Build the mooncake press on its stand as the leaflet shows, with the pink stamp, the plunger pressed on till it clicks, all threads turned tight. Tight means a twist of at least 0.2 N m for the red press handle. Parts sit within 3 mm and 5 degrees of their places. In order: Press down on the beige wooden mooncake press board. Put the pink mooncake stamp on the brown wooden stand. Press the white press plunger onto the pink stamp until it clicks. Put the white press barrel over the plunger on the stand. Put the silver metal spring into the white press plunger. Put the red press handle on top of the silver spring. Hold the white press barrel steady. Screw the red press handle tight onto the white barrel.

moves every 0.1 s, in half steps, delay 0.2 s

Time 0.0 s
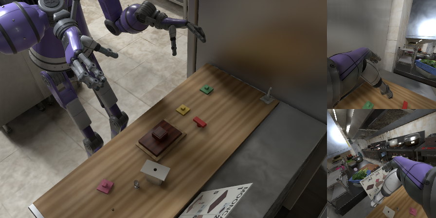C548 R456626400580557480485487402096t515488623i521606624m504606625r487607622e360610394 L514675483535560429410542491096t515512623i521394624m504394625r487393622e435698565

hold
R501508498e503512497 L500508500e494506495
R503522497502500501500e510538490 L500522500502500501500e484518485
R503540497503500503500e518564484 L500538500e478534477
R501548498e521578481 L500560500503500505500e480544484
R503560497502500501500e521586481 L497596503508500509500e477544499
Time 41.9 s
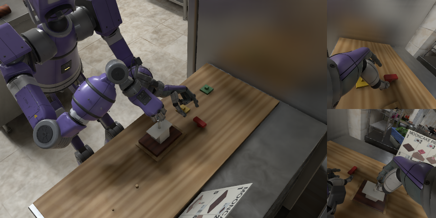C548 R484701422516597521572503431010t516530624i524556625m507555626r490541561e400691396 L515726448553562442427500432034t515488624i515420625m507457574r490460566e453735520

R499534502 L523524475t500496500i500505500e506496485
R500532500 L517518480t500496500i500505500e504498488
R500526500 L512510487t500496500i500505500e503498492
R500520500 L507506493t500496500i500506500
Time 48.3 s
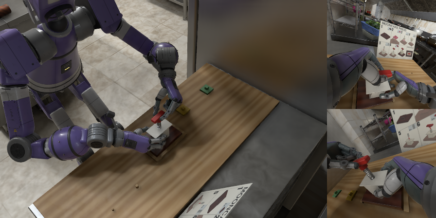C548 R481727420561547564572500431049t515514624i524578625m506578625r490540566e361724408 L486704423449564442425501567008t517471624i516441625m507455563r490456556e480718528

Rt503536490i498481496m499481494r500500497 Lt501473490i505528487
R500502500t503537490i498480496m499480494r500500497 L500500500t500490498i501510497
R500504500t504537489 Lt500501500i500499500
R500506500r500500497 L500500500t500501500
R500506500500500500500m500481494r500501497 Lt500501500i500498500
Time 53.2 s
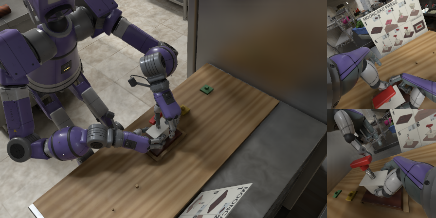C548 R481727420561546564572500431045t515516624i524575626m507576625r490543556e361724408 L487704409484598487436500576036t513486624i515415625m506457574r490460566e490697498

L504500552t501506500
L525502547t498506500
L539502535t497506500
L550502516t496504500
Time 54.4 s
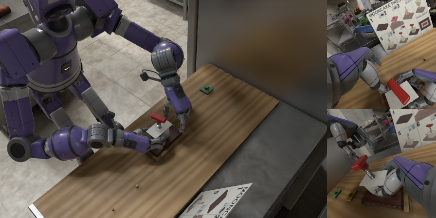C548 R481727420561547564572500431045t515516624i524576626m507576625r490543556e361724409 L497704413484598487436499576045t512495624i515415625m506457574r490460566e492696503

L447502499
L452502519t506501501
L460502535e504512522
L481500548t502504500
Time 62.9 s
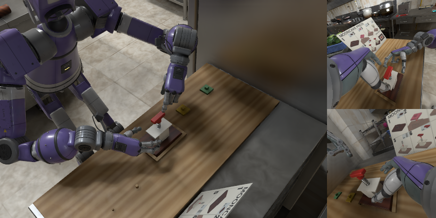C548 R472718411561547564572500431085t515497625i524597626m506596625r490541564e354719403 L491691432464593498496501600046t515495625i515411625m506456575r490460566e497692513

R472464470 L532504540500494507500
R488484486 L514502518500498503500
hold
hold
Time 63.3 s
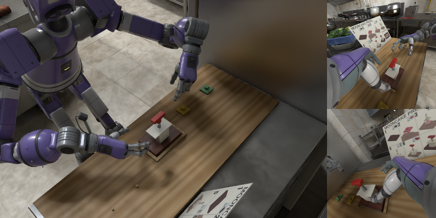C548 R464708403561547564572500431085t515497625i524597626m506597625r490540566e346710396 L499691443458590495488500599046t515495625i515411625m506456575r490460566e498692524

R500500500
hold
hold
hold
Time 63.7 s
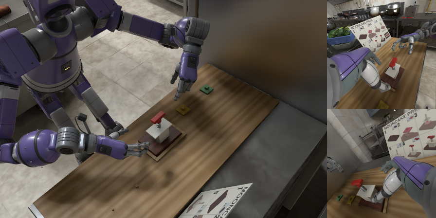C548 R464708402561547564572500431085t515497625i524597626m506597625r490540566e346710396 L500691443458591495488500599046t515495625i515411625m506456575r490460566e498692524

hold
hold
hold
hold
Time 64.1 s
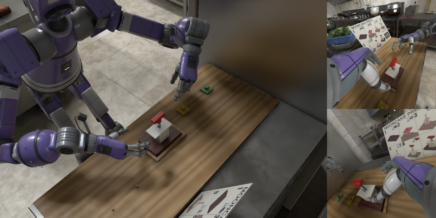C548 R464708402561547564572500431085t515497625i524597626m506597625r490540566e346710396 L500691443458591495488500599046t515495625i515411625m506456575r490460566e498692524

done
